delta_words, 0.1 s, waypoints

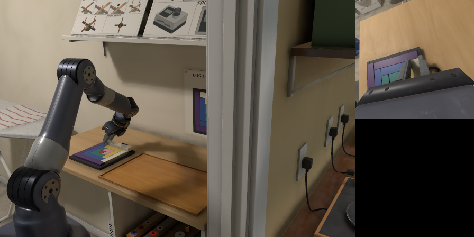R -331 544 1392, -52 75 39, 60 0 80, 23. Base. Camera 591, -1 31 95, 100 3 0

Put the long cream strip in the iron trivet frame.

R left 5 down 6 tipaway 1 tipleft 1 close 10 B500500500
